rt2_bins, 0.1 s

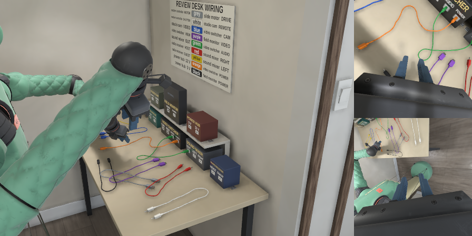R 437 -566 546, 8 52 -85, 16 -85 -50, 30. L 625 166 123, 49 34 -81, 58 -82 1, 26. Base. Camera 199 -1352 890, 40 83 -39, 90 -44 -1

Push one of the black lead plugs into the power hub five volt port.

0 128 128 128 128 128 128 186 105 127 121 129 128 143 195 128 128 128
